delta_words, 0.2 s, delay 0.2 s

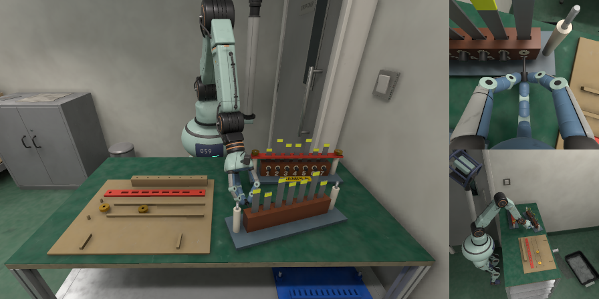R 64 439 496, 18 79 -58, -94 31 13, 8, tips 0 -14 146, 12 7 146, -7 4 143. Base. Camera 493, 0 47 88, 100 0 0

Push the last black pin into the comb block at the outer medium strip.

R right 2 near 7 tipaway 0 close 8t500504498i495495497m500500500 B500500500
